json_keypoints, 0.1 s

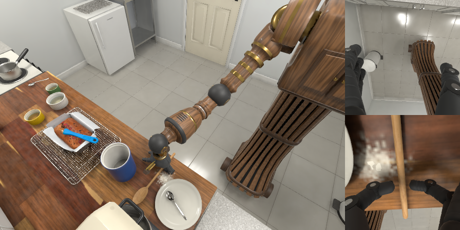R 643 -423 11, 0 0 -100, 0 -100 0, 22, tips 0 -21 128, 23 101 131, 0 18 129, -23 100 131. L 436 370 398, 0 0 -100, 0 -100 0, 126, tips 0 76 145, 23 -74 147, 0 -74 147, -23 -74 147. Camera 875 -170 835, -50 -39 -78, -60 80 -2
{"right": {"points": [642.6, -423.5, 131.4, 642.6, -402.0, 11.5, 642.5, -443.9, 11.4], "thumb": [0.0, -21.4, 128.4], "index": [23.0, 100.7, 131.0], "middle": [0.0, 18.1, 129.3], "ring": [-23.0, 100.4, 131.2]}, "left": {"points": [435.6, 369.7, 517.8, 435.6, 296.7, 397.8, 435.6, 442.8, 397.8], "thumb": [0.0, 75.8, 144.9], "index": [23.0, -74.1, 146.5], "middle": [0.0, -74.1, 146.5], "ring": [-23.0, -74.1, 146.5]}}

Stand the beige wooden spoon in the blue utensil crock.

{"right": {"points": [642.4, -422.3, 123.0, 642.7, -398.8, 3.0, 642.7, -445.1, 2.9], "thumb": [0.0, -22.6, 128.8], "index": [23.0, 102.8, 128.9], "middle": [0.0, 20.7, 130.3], "ring": [-23.0, 102.6, 129.1]}, "left": {"points": [435.5, 369.9, 517.8, 435.5, 296.9, 397.8, 435.5, 443.0, 397.8]}}
